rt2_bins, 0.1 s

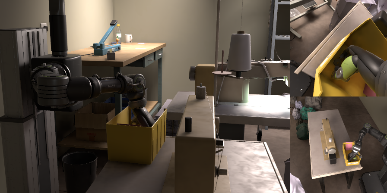R 407 -105 774, -42 2 -91, 91 -3 -42, 21, tips 19 25 97, 20 75 97, 6 49 67, -12 46 60, -25 43 55. Camera 705 -1298 1218, -22 95 -22, 97 23 0

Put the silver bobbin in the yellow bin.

0 128 128 130 128 128 128 185 128 128 128 128 128 128 128 128 129 128 128 128 128 128 129
